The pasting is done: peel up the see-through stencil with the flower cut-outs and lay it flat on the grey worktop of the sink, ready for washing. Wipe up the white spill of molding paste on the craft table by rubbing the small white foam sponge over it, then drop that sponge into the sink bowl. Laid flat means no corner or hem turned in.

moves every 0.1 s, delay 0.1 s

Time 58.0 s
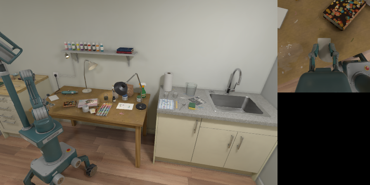C527 R241736627535568565588500453029

hold
hold
R511493503500502500500
R524488506500505500500
R537483509500508500500
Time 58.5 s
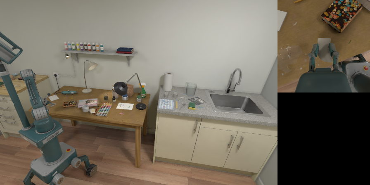C527 R246734629537568563587500450029

R545481510501509500500
R550479510501510500500
R551479509500510500500
R551479506500510499500
R552479504501511499500
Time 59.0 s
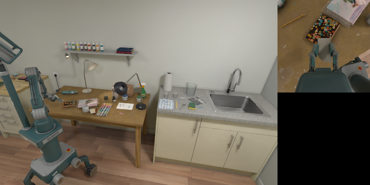C527 R271724635547568556576500436029

R552480501501511499500
R552481499501510499500
R552482496500510500500
R552482493500511500500
R552482490501511499500
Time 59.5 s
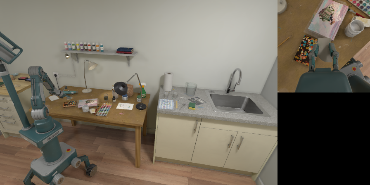C527 R299714635557568546563500422029

R551483488501511499500
R551483485500511499500
R551484483500510499500
R550485480500510499500
R549486477500511499500
